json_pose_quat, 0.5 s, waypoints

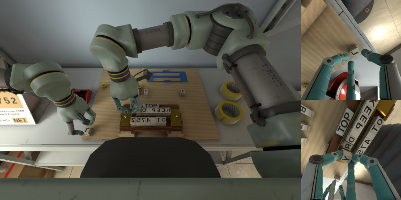R 341 72 1028, -14 -12 -98, -99 1 14, 18, tips 0 -32 146, 9 5 146, -8 5 146. L 312 269 960, -7 1 -100, -98 17 7, 27, tips 0 39 148, 11 -7 147, -12 -6 146. Base. Head 0 54. Camera 99 2 1424, 58 0 -81, 0 -100 0
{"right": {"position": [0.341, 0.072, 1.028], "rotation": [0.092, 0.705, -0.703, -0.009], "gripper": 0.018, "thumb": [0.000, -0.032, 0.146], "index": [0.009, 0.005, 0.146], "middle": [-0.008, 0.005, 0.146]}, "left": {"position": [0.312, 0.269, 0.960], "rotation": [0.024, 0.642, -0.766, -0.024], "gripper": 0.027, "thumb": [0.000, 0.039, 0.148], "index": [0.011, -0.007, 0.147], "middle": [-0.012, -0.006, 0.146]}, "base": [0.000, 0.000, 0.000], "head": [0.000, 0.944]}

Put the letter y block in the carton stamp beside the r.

{"right": {"position": [0.344, 0.070, 1.002], "rotation": [0.079, 0.703, -0.707, -0.016], "gripper": 0.004, "thumb": [0.000, -0.023, 0.143], "index": [0.005, 0.000, 0.143], "middle": [-0.005, 0.000, 0.144]}, "left": {"position": [0.312, 0.268, 0.932], "rotation": [0.025, 0.646, -0.763, -0.023], "middle": [-0.012, -0.007, 0.146]}}
